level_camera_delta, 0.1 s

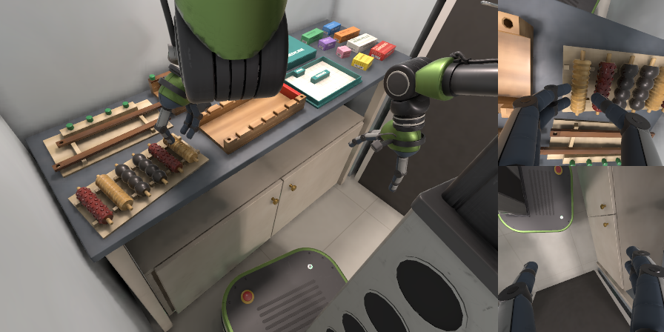R 348 546 492, -11 98 18, -50 -21 84, 126, tips 0 -75 146, 12 74 147, -12 74 147. L -145 486 510, -10 99 -12, -65 -16 -75, 29, tips 0 24 146, 12 -23 147, -12 -23 147. Base. Camera 1350, 4 76 65, 100 -5 0

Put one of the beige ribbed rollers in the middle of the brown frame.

R500500500i500500500m500500500 L500505499500500500501t500500501i500500500m500500500 B500500500
